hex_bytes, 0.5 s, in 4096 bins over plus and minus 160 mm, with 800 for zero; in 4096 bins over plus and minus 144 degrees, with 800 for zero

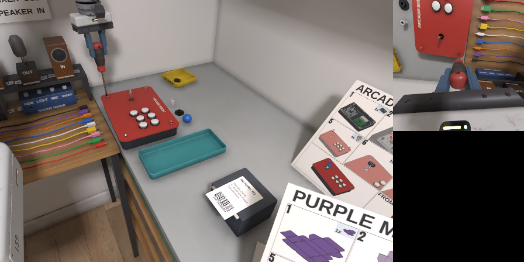R -307 331 791, 0 100 1, -74 0 -68, 31. Base. Camera 554, 4 63 77, 100 -6 0

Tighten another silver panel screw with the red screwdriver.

8138148027FE7FDB73CDA800800800
